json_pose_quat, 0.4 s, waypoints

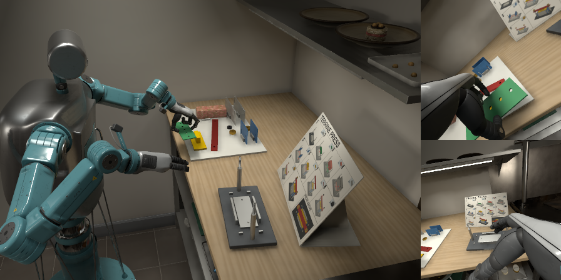R 420 -302 270, 20 74 -65, 97 -26 0, 96, tips 15 -12 123, 24 105 124, 6 106 125. L 485 198 109, 0 0 -100, -97 -26 0, 32, tips 15 -14 111, 16 -79 111, 6 -45 63. Base. Camera 471 -1258 893, 7 87 -50, 100 -9 0
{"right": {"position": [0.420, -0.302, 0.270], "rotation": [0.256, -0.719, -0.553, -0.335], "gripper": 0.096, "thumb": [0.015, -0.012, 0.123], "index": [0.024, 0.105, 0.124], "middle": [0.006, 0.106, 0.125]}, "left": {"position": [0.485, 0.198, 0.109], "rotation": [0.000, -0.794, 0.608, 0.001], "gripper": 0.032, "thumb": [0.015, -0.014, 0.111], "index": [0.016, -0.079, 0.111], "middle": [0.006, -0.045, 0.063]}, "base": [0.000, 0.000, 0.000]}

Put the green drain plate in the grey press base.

{"left": {"position": [0.429, 0.058, 0.086], "rotation": [0.000, -0.781, 0.624, 0.000], "gripper": 0.017, "thumb": [0.016, -0.025, 0.109], "index": [0.017, -0.068, 0.108]}, "base": [0.002, -0.001, -0.002]}
